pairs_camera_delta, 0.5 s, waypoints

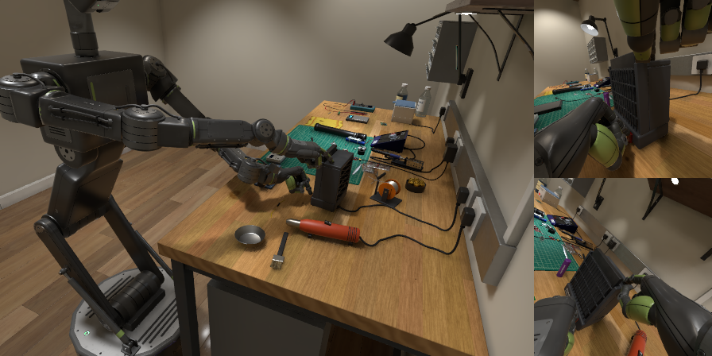R 142 -18 972, 35 78 52, 92 -40 -2, 0, tips 33 78 95, 29 112 120, 6 40 64, -10 37 59, -22 37 54. L 142 48 1079, 65 72 23, -60 68 -43, 0, tips 21 -44 80, 17 -48 125, 6 -44 75, -10 -40 67, -22 -39 60. Camera 575, 4 -88 -47

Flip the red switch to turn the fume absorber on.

R: position x=-4 y=-30 z=-18 rotation rx=-1.3 ry=-1.5 rz=+2.6 thumb thumb_x=+0 thumb_y=+0 thumb_z=+0 index index_x=-2 index_y=-33 index_z=+6 middle middle_x=+0 middle_y=+0 middle_z=+0 ring ring_x=+0 ring_y=+0 ring_z=+1 little little_x=+0 little_y=+0 little_z=+0 | L: position x=-30 y=-41 z=+17 rotation rx=+0.1 ry=-0.1 rz=+0.0 thumb thumb_x=+0 thumb_y=+0 thumb_z=+0 index index_x=+0 index_y=+0 index_z=+1 middle middle_x=+0 middle_y=+0 middle_z=+0 ring ring_x=+0 ring_y=+0 ring_z=+1 little little_x=+0 little_y=+0 little_z=+0
